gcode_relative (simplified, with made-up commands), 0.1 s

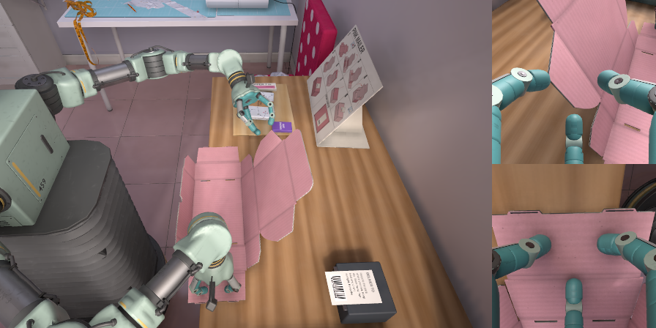R 532 -249 807, 0 0 -100, -85 52 0, 50, tips 0 -32 147, 29 16 146, -29 17 147. L 671 160 962, 36 -83 -43, -71 -55 45, 50, tips 0 33 146, 29 -17 146, -29 -16 146. Base. Camera 581 -545 1586, 5 66 -75, 100 -6 1

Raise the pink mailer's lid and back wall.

T1 G91 G1 X1.2 Y5.2 Z7.6 A-0.1 B0.1 C1.3 S51.6
T1 M100 (middle) 0.3 -1.3 -0.9
T2 G91 G1 X-1.1 Y7.2 Z-11.9 A2.2 B6.5 C2.0 S50.9
